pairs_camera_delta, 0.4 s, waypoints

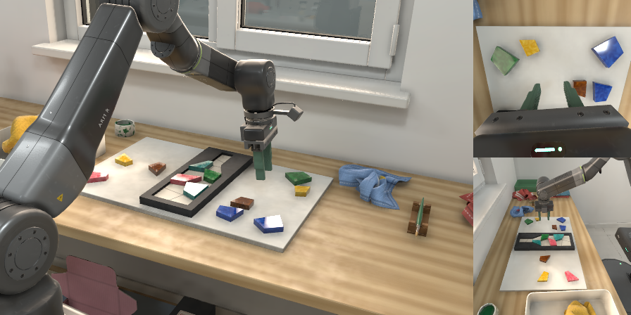R 65 30 1237, 9 93 37, -34 38 -86, 45. Base. Camera 605, 3 -91 -41

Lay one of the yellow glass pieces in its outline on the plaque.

position x=+79 y=+7 z=+15 rotation rx=-3.8 ry=-4.9 rz=-24.9
